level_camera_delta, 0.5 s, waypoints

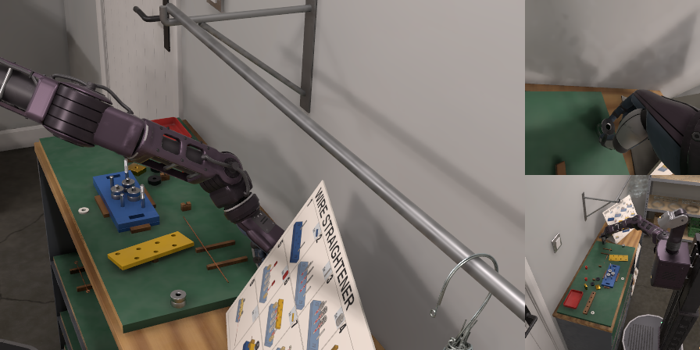R 39 800 1131, 0 100 0, 90 0 -43, 13, tips 13 21 104, 13 55 105, 5 37 60, -8 34 53, -18 33 48. Base. Camera 841, 1 47 88, 100 -3 0

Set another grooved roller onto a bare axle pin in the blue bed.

R445427546500470500487t501511497i501490497m500500496r500500497l500500497 B500500500
